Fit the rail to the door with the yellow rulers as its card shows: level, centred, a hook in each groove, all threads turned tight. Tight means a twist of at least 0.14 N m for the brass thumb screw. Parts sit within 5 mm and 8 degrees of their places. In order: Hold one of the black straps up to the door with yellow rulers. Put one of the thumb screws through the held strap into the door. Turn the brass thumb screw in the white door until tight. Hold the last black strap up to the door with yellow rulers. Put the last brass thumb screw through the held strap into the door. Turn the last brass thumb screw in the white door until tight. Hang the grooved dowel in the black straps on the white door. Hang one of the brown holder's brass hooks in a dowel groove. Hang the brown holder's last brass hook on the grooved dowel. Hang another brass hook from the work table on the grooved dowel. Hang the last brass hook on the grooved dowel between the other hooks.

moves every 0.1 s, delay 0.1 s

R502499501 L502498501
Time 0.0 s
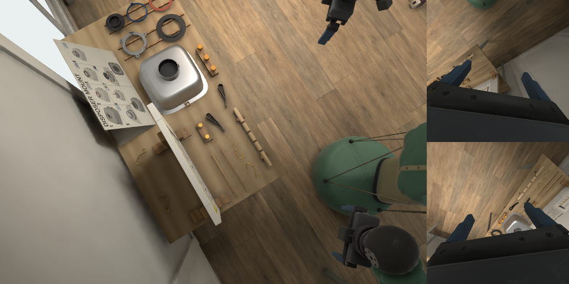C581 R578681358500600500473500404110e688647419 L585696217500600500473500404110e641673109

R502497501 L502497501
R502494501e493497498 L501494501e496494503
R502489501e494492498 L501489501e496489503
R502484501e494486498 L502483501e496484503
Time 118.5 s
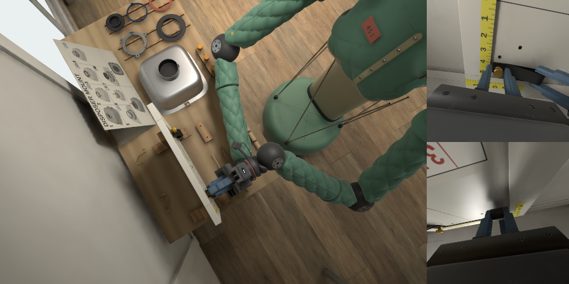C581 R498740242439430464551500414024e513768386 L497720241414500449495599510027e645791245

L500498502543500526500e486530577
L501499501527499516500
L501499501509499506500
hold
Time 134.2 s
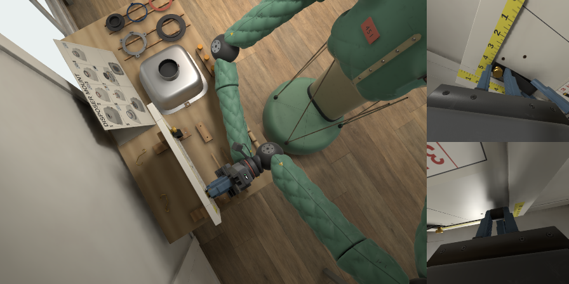C581 R498739241439430463551500414024e513768386 L497719241414501448478590538027e614657185

L500499503545501528500e519550488
L500498502545500528500
L500498502544500527500
L501500502545500527500e516547496
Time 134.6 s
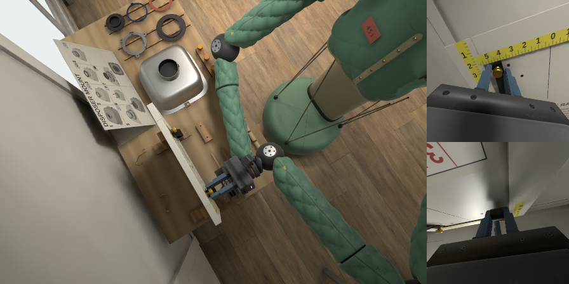C581 R498739242439430463551500414024e513767386 L497719241414500448451533581027e622678180

L501498502545500528500
L500498502544500527500e513544501
L500499502545500528500e513542502
L501499502545500528500
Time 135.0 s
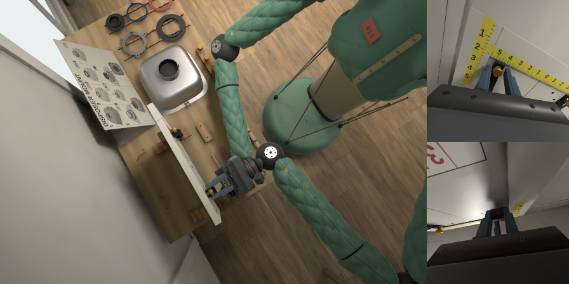C581 R498739242439430464551500414024e513768386 L497719241414500448451467581027e627691180

L501499502545500528500e512541505
L500499502544500527500
L500498502545500527500e510538508
L501499502545500527500
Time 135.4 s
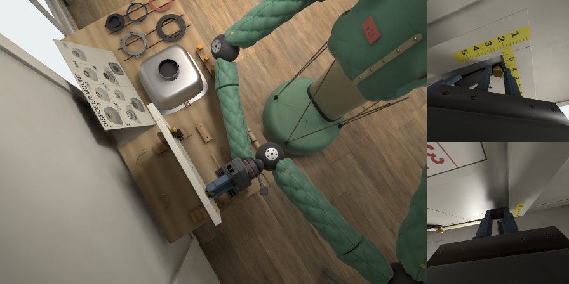C581 R498739242439430463551500414024e513768386 L497720241414500448482406530027e634712183

L501498502545500528500e510538511
L501499502544500527500
L500498502544500527500e508538514
L500499502545500527500
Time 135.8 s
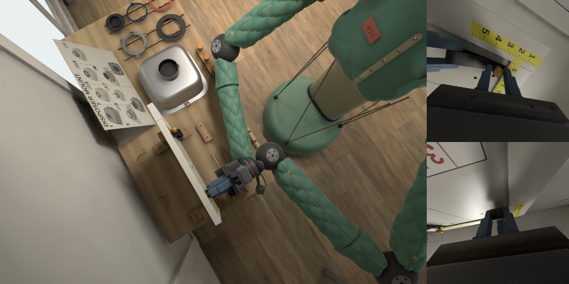C581 R498739242439430463551500414024e513768386 L497719241414501448521409465027e639728188

L500498502545500527500e508541519
L501499502545500527500
L501499502545500528500e508542524
L501499502545500528500
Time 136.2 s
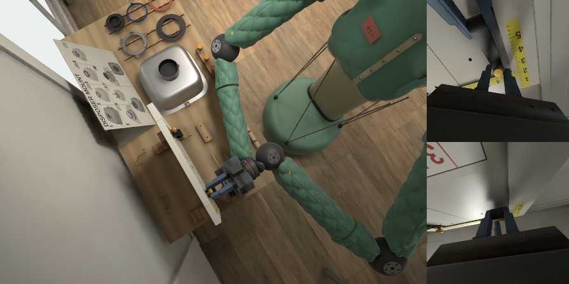C581 R498739242439430464551500414024e513768386 L497720241414501449547463420027e642746196

L500498502545500528500e506544531
L500499502545500527500
L500498502545500527500e503546539
L501499502546499527500e502547545
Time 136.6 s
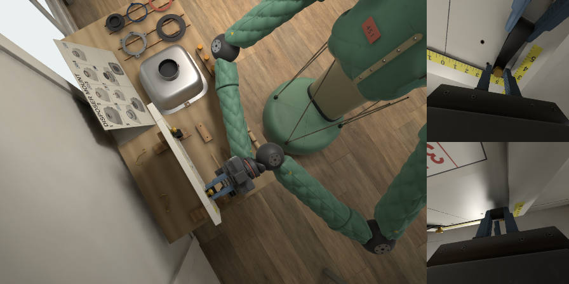C581 R498739242439430464551500414024e513768386 L497720241414501449547539421027e645765211

L501498502544499527500
L501498502542500526500e500543553
L501499502526500516500
L501498501510500506500
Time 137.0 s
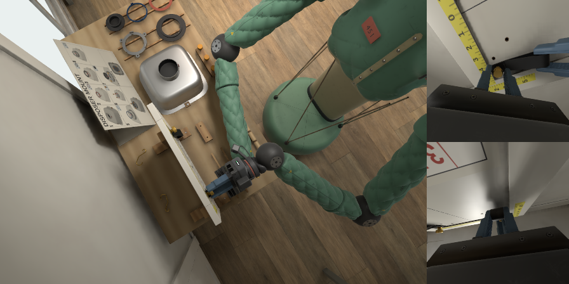C581 R498739242439430464551500414024e513768386 L497720241414501449523590463027e646782230

hold
L500499501499499500473
hold
hold
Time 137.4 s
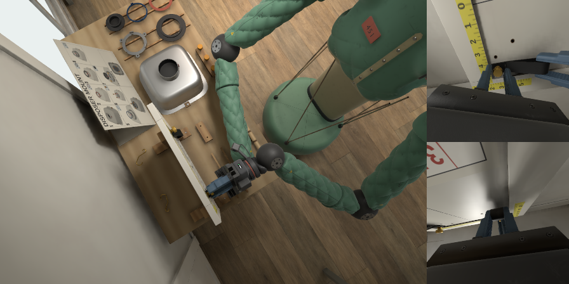C581 R498739241439430464551500414024e513768386 L497720241414501449521592466027e646782231

L501498502500500500500
hold
hold
hold
L500498502481501489500e499479472
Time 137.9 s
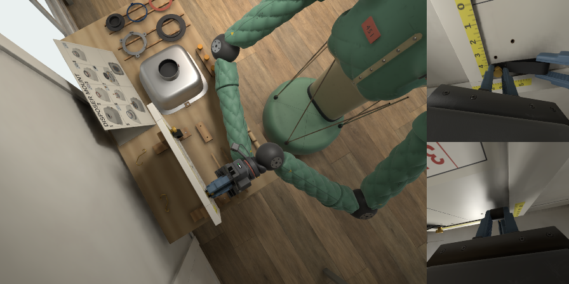C581 R498739242439430464551500414024e513768386 L497720241414500449521592466018e646782231

L500498502462501477500e498459449
L500498502452501472500e497449442
L500498502451500472500e494449449
L500498502452500472500
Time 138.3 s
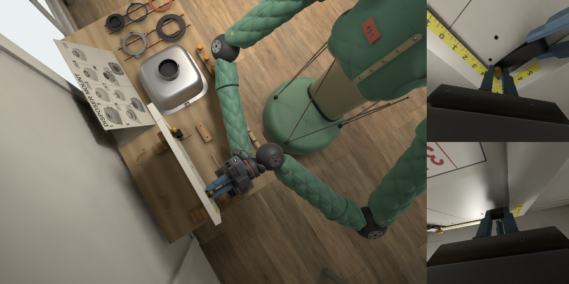C581 R498740241439430464551500414024e513768386 L497720241414500449546544423018e645764210

L500498502452500471500e492450460
L500498502453501472500
L500498502453501472500e490452470
L500498502454500473500
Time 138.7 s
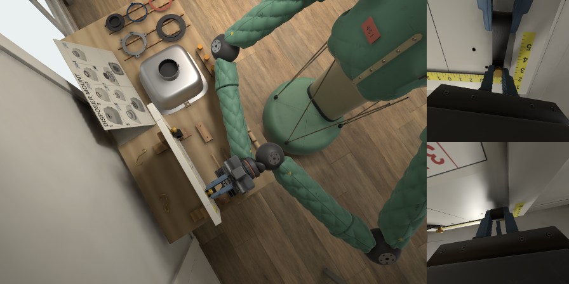C581 R498739242439430464551500414024e513768386 L497720241414500448550474417018e643749198

L500498502454500472500e489456478
L500498503453500472500
L500498502453501472500e488457483
L500498502453501472500
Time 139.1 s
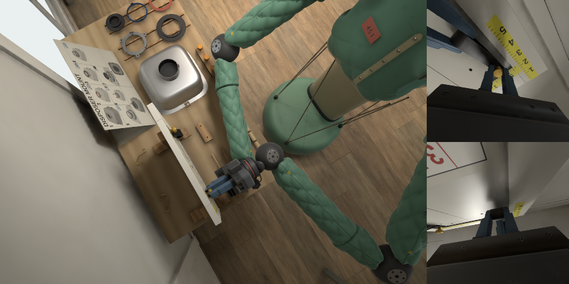C581 R498739242439430463551500414024e513767386 L497720241415500448526413457018e639730189

L500498502453501472500e487459488
L500498502453500472500
L500499503453500472500e486460491
L500499503453500472500
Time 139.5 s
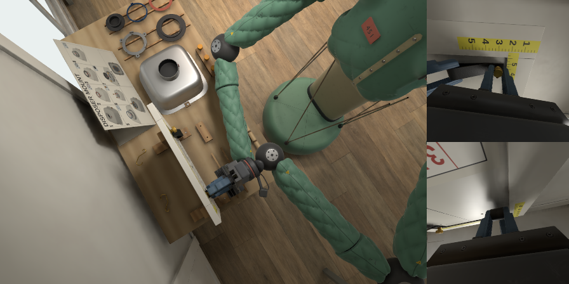C581 R498740242439430463552500414024e513768387 L497719241414500448481407532018e633709182

L500499503453500472500e484460495
L500499502452500472500
R501498502500501500500 L500499502454500472500e484460498
L500499502453500471500
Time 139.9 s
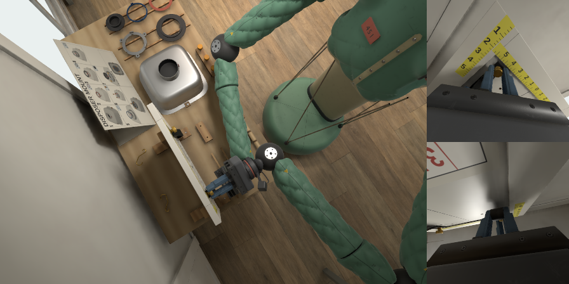C581 R498740241439429463552500414024e513767386 L497719241414499448453461579018e627692180

L500499502452500471500e481456502
L500498502452501472500
Re502501496 L499497502453501472500e480455506
L499498502452500471500
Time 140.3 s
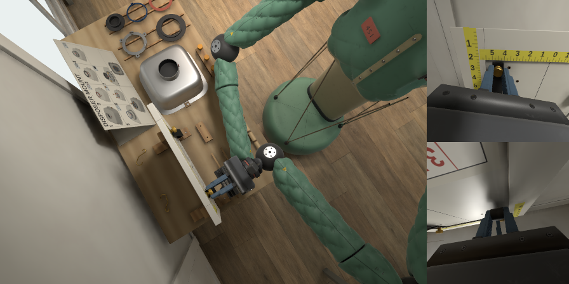C581 R498740241439429463552500414024e513767386 L497720241414500449451530582019e623678180

L499497503453500472500e475453513
L499497503452500472500
L499498503452500471500e470447521
L499498503453500471500
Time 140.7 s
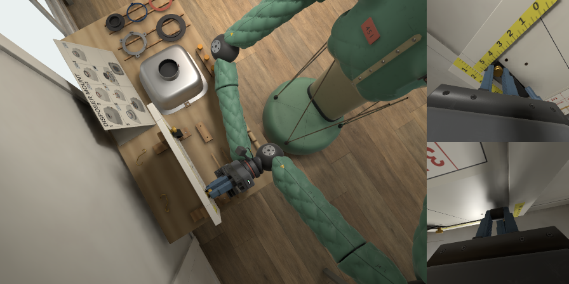C581 R498740241439430463552500414024e513768386 L497720240414500449481593531019e611652187

L498498503455500473500
L499498503471500483500
L499499502489500493500
hold
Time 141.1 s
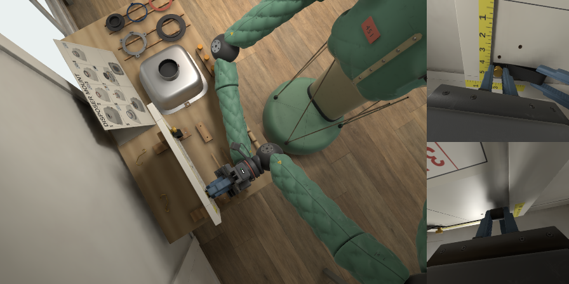C581 R498740241439430463551500414024e513767386 L497719241414500449506599489018e604638194

hold
R502498502500500500521 L499499502500500500512
hold
hold
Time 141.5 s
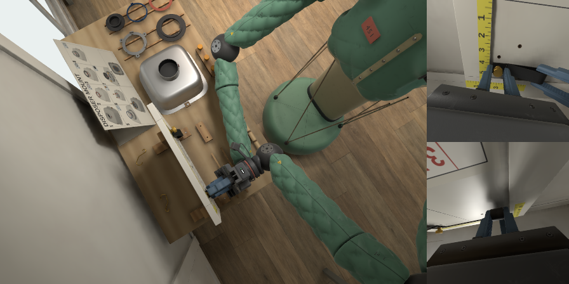C581 R498740241439430463551500414026e513767386 L496720240414500449507599489030e604637194

hold
hold
hold
R501500502 L503499504
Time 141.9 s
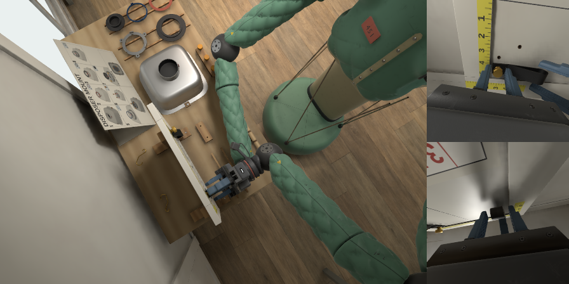C581 R498739242439430463551500414045e513767386 L496720241414500449507599489030e603637194

R503502503 L509498507
R507506505 L516498511
R511510508 L522498515e499502500
R511510508 L520498514e498502501
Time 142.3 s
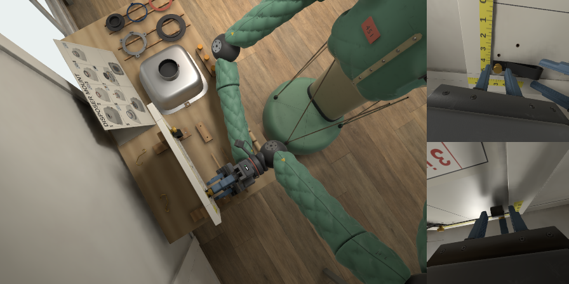C581 R500742243439430463551500414045e514768387 L501720243414500449507599489030e604637194

L511498508e498502501
hold
hold
hold
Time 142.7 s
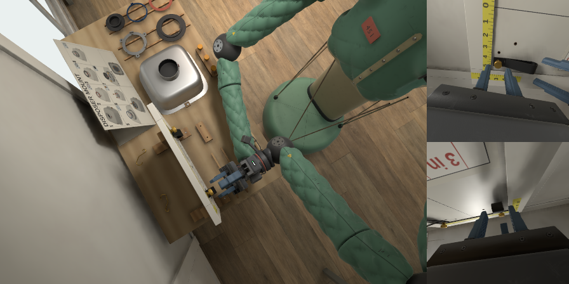C581 R502744244439430463551500414045e515770388 L505720246414500449507599489030e604637194

R506505505 L506499505
R512511509 L512498509503500502500
R512510508 L510498508519500512500
R508505505 L504498504537500522500
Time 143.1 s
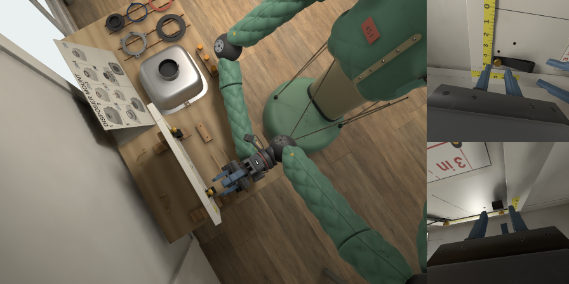C581 R505748246439430463551500414045e517772390 L508719248414500449500600500030e606641192

R503502502 L501500500547500528500e529559473
R501500502 L500499499548500529500
R497496508502500501500 L500499501548500529500e526557483
R494493516504500503500e487491516 L500499502544500527522
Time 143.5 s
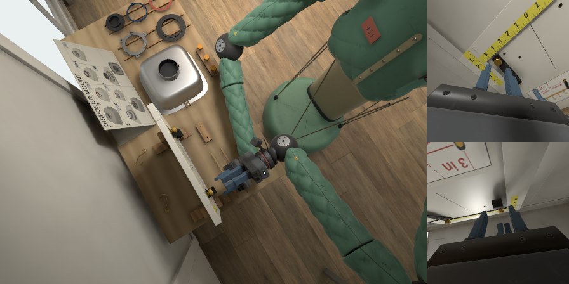C581 R506749246439430463551501414045e517773390 L508720247414501448467576556030e615659184

R489488529509499506500e477482534 L501500503530499518500
R485484540513499508500e471475551 L503503502515498507500
R483484547516498509500e470472561 L507509502510495501500
R482482548516498510500e471466564 L510514500512492499500
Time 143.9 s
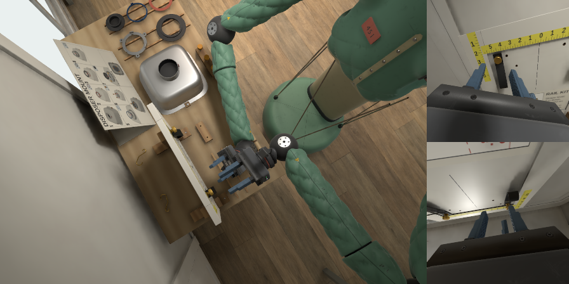C581 R500743262447432449552522417045e505763413 L509722248416505445451540578052e621675181

R483482546516498511500e474461563 L511516498514491499500
R483483546517498511500e478458564 L513519497516491499500
R482483546516498510500e482455563 L513519498516491499500
R482484548516498510500e487452563 L513518499516491499500
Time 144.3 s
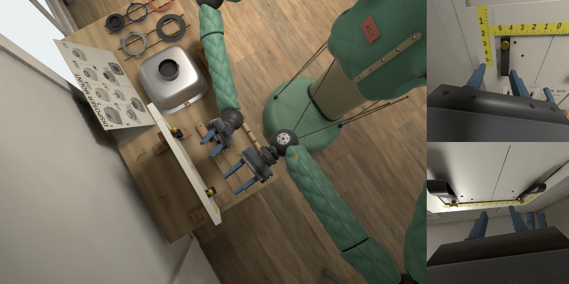C581 R493737279457438434549545426045e498751434 L514729246423517438443525578052e622681181

R482484547516498510500e492452562 L512519499517490498500
R484485544515499509500e496455555 L513519499517490498500
R489489532511499507500 L513518499516491499500
R492491520507499505500 L513519499516491499500
